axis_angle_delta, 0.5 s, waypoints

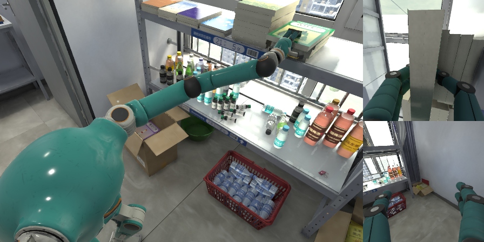R 331 -386 794, 91 41 -7, 40 -91 -9, 126, tips 0 -75 146, 12 74 147, -12 74 147. L 738 614 1177, 53 83 18, 10 15 -98, 14, tips 0 26 145, 12 -5 145, -12 -5 145. Base. Camera 439 -316 1511, -13 72 -68, 98 18 0

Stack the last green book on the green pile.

right position: 0.0 0.0 0.0
left position: -0.1 0.0 0.0; rotation: -1.00 -0.06 -0.01 0.5; gripper: 2.4; thumb: 0.0 0.6 0.0; index: 0.0 -0.6 0.1; middle: 0.0 -0.6 0.1
base: 0.0 0.0 0.0
